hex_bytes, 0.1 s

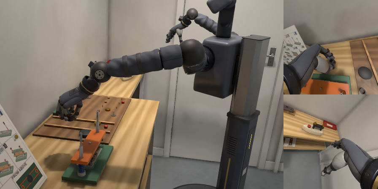R 239 341 2043, 0 100 0, -77 0 63, 96, tips 15 -12 123, 21 106 124, 4 106 125, -13 107 122, -28 104 102. L -240 469 1040, -7 97 23, 96 0 26, 15, tips 15 -31 125, 24 -60 126, 7 -62 125, -10 -42 57, -22 -41 52. Base. Camera 621, 2 33 94, 100 -6 0

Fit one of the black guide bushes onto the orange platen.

8008008008008008000008008008008008008008008008008008008008008008007098237458168037B4FEA8008008008008008008008008007FE7FF7F2800800800800800800
